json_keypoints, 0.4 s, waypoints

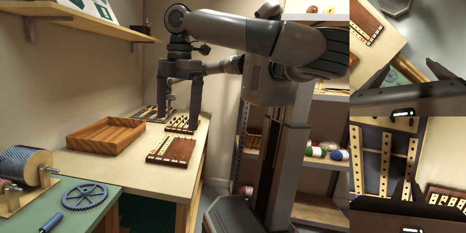R 493 -552 816, 0 0 -100, -93 36 0, 23. L 603 458 1066, 0 0 -100, -50 87 0, 128. Base. Camera 708 1022 1229, -17 -95 -26, -99 16 5
{"right": {"points": [493.3, -552.7, 935.6, 513.6, -560.1, 815.6, 473.1, -544.6, 815.7]}, "left": {"points": [603.3, 458.6, 1185.8, 566.0, 522.2, 1065.6, 640.2, 394.1, 1066.0]}, "base": [0.0, 0.0, 0.000]}

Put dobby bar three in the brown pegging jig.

{"right": {"points": [494.3, -549.2, 972.1, 510.0, -554.8, 852.1, 478.8, -542.8, 852.1]}, "left": {"points": [603.3, 458.8, 1185.8, 566.0, 522.3, 1065.6, 640.2, 394.2, 1066.0]}}
